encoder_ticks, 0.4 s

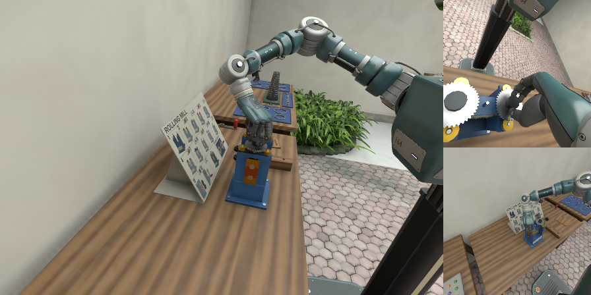R joints 115 30 -126 84 -29 83 68, 483 -79 1011, 0 1 -100, -84 55 0, 20, tips 14 29 124, 25 66 125, 5 62 124, -10 43 56, -22 42 51. Torso joints 684. Base. Camera 534 617 1362, 7 -87 -49, -99 -12 8
3357,2387,619,3007,1720,2989,2823,20,14,29,124,25,66,125,5,62,124,-10,43,56,-22,42,51,684,0,0,2048

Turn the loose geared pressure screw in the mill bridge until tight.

3353,2430,639,3042,1705,2944,2906,4,27,62,109,21,48,119,5,53,120,-10,43,56,-21,41,52,684,0,0,2048
